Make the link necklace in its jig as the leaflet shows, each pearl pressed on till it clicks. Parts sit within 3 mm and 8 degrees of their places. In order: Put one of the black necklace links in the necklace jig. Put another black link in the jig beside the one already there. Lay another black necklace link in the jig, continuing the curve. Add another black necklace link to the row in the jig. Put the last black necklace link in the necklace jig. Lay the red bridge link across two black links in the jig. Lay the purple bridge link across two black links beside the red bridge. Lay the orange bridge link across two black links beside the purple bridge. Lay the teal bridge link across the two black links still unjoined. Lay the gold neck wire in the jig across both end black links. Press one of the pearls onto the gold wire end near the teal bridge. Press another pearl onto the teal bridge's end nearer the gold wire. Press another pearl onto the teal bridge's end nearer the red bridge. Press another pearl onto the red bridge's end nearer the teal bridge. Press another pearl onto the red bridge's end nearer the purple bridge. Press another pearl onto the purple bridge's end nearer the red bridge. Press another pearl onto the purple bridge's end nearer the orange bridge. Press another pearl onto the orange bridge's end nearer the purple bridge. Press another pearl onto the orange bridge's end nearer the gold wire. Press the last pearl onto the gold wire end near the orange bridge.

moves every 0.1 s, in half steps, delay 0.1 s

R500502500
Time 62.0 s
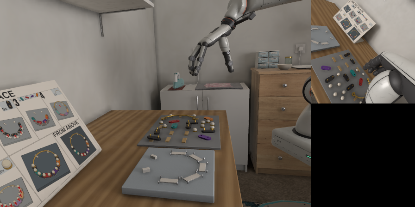C513 R563522496501600499402500482136t521485675i530648677m506649678r482650673l460647646e679460448

B501505500
B503518500
B506533500
B508545500
B508548500
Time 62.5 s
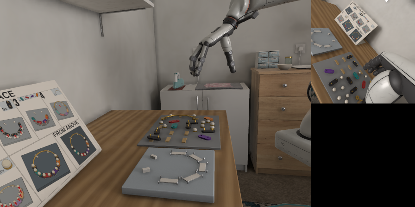C513 R563522486501600499402500482136t521485675i530648677m506649678r482650673l460647646e679460441

B507544500
B505531500
B503514500
hold
hold
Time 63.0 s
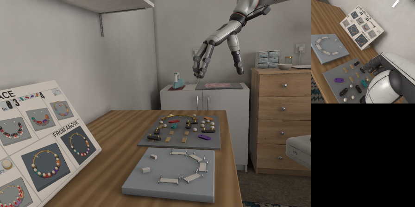C513 R563522469501600500402501482136t521484675i530648677m506649678r482650673l460647646e680460422

hold
hold
hold
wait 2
Ri499500500m500493500r500499500
Ri496500500m500459494r500474501l501492504
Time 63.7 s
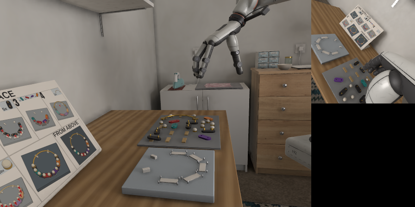C513 R563522470501600499402500482136t521485675i530648677m506649678r482650673l460647646e679460422

Ri494500500m501425465r501433485l504456508
Ri493500499m503431440r503415443l509417484
Rm504464441r503445429l509424442
Rm502490467r502482446l506463435
Rm500498488l501495465
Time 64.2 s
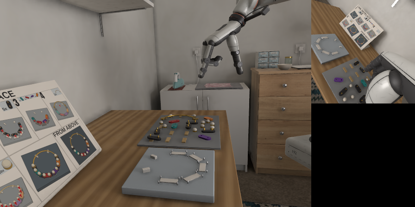C513 R563522470501600499402500483098t521484675i521644678m509563612r485557607l470554608e679460422

Rr500500493l500503490
Rt500502500i500499500r500500497l500501495
R496504501t500507501i500494500
R487508501t500512501i500492500
R469516505497504500500t500515501i500492499
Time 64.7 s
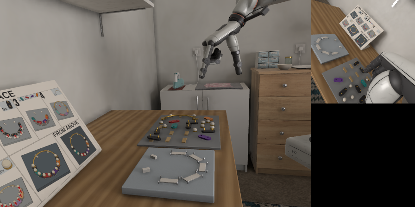C513 R563522470501600499402500482088t522490676i521637679m509562606r486557594l469555585e679460422

R449526507497506500500t500513500i500491499
R436532508496506498500t500512500i500489500
R430532507494506500500t500512500i500488500
R430532507494508503500t500512500i500488500
R432532506496508504500t500510500i500489495
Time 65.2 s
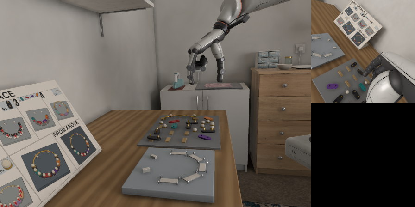C513 R548529472502600495401502487058t522512677i521619678m509562606r486557594l469555585e668457431

R435532506497508503500t500509495i500488486
R438530506497508503500t500509489i502488480
R439530505496508504500t500509485i502490485
R442532502494508503500t500504491i502490494
R448532502496508501500t501505489i501491499
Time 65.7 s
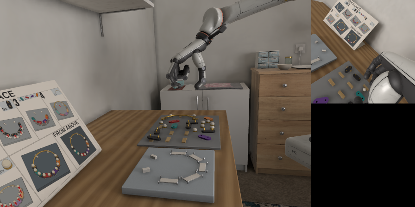C513 R530537473502600491400501494031t522528663i524599657m509562606r486557594l469555585e654456439

R448532502496508504500t502509493i501495500
R452530501496506504500t502511495i500497500
R456530500497506503500t501509499
R458532498497508503500t499498501i500495498m500500499r500500499
R462530497496508504500t500498499i500499499r500501500
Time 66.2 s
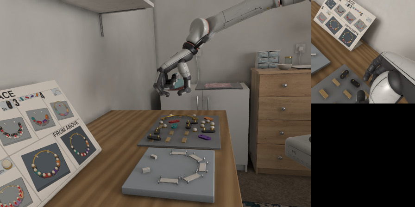C513 R517545473501599487400502500015t524540655i524592657m509562606r486557593l469555585e641458445

R466530499494508503500t500499499i500499500
R468530497494508503500t501509497i501494498m500500498r500501498l501501498
R470530498497508503500t501503500i500501500m500500501r500500501l501500500
R473532498497508503500t500502501
R475530496496508504500t500499501
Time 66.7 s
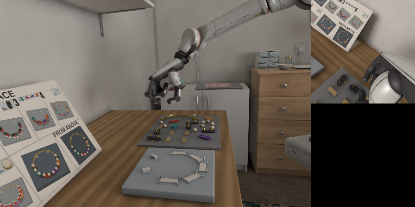C513 R507553473500598483400501507012t524543654i525589656m509561605r486557593l470555584e632460448

R476530498496506504500
R483530497496506501500
R490526498
R496518498
R500512500
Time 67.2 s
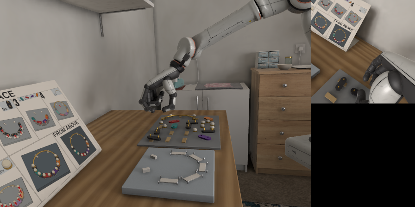C513 R502560472498598479401501512013t524542655i525591656m509562606r486557594l470555585e626463450

hold
hold
hold
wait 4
R503504500
R503518500e504514499
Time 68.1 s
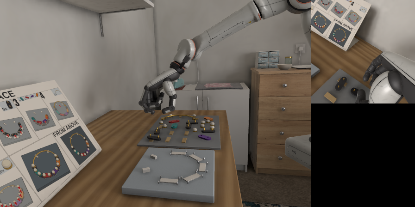C513 R502561472498598479401500512013t524542655i525591656m509562606r486557594l470555585e626463450

R503534500e504532499
R501546499e504542499
R501544499e504540499
R501538499e506538497
R503524500e506526497
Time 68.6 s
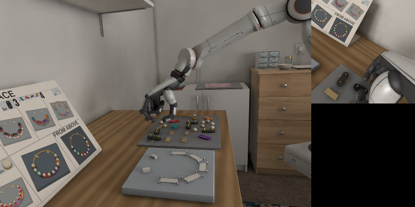C513 R502571472498598479401500512013t524542655i525591656m509562606r486557594l470555585e626471450

hold
hold
hold
R501502499
hold
R499506501
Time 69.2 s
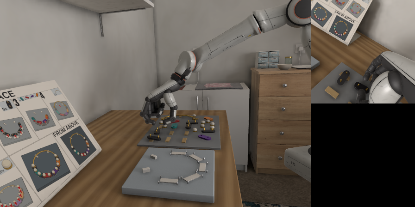C513 R502573472498598479401500512013t524542655i525591656m509562606r486557594l470555585e626474450

R494512503
R490520504
R487526507
R488528505
R496526504
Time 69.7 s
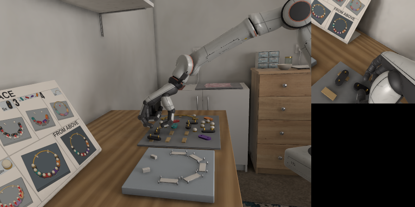C513 R499577473498598479401501512013t524542655i525591656m509562606r486557594l470555585e623476452

R500524500
R503524500
R504522499
R501516499
R501512499
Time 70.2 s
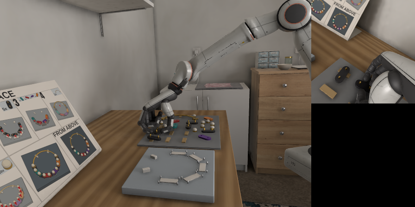C513 R499583473498598479401500512013t524542654i525591656m509562606r486557594l470555585e620478453

hold
hold
R501498499
R503488500t500500502
R503488500
Rt499500500
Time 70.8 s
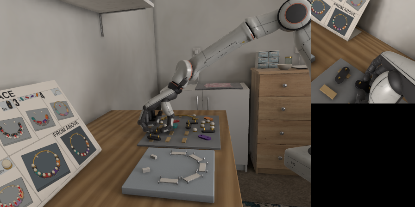C513 R499581473498598479401500512013t524542655i525592656m509562606r486557594l470555585e620477452

R501500499t500500499
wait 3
Rt500505500i500495500
hold
Ri500495500
Rt500502500i501495500
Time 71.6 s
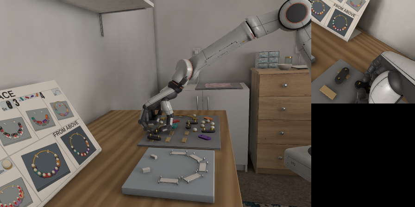C513 R499581473498598479401500512007t524546654i525588657m509561605r486557594l470555585e621477452

Rt500502500i501495500
Rt500498499i500499499
Rt500501498i500497498m500500498r500500498l500501498
Rt501505497i501496497m500499495r500500496l501500496
Ri501495497r500500496l501501496
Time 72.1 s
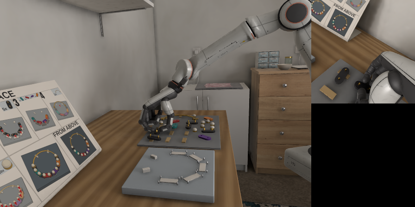C513 R499581473498598479401500512007t524545654i525585656m509561604r486557593l470556583e621477452

Rt501507498i501493497m500500495r500500496l501501496
Rm500500495r500500496l501501496
Ri501494498m500500496r500501496
Rm500500496r500501496l500501497
R501496499m500500496r500501496l500501497
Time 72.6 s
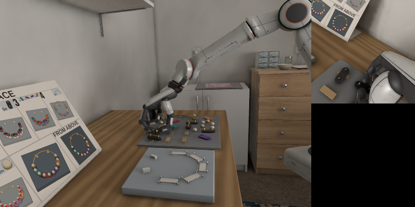C513 R499581473498598479401500512006t525546654i526585656m509561596r486558586l470557577e621477452

R501488499m500500496r500501496l500501497
R502468490500496500500m500501497r499501497l500501497
R504446475500488500500
R505436444500476500500m500502498r499502498l500501499
R508448405500460500500
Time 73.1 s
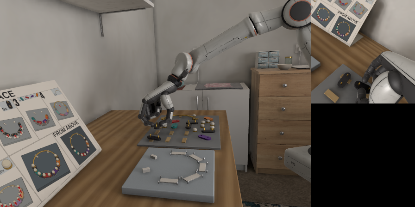C513 R499572469499598479400500506006t525546654i526585656m509562591r486559581l469559573e623476451

R509466377499448499500
R509484369499444499500
R509498363496442498500
R509502360496442498500
R509504363496442498500
